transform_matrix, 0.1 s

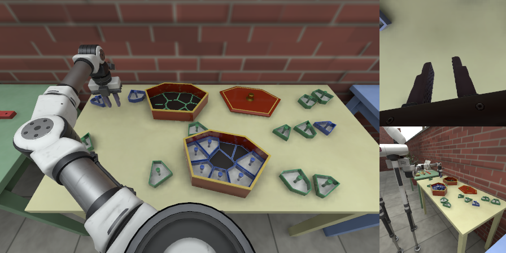R 812 336 70, 0 0 -100, 15 -99 0, 28. Base. Head 0 50. Camera 247 1 583, 65 0 -76, 0 -100 0
matrix: 0.988 0.151 -0.004 0.812 0.151 -0.988 -0.001 0.336 -0.004 0.000 -1.000 0.070; gripper: 0.028
base: 0.000 0.000 0.000
head: 0.001 0.869

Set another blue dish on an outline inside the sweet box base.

matrix: 0.988 0.151 -0.004 0.812 0.151 -0.988 -0.001 0.336 -0.004 0.000 -1.000 0.069
base: 0.024 0.036 -0.002
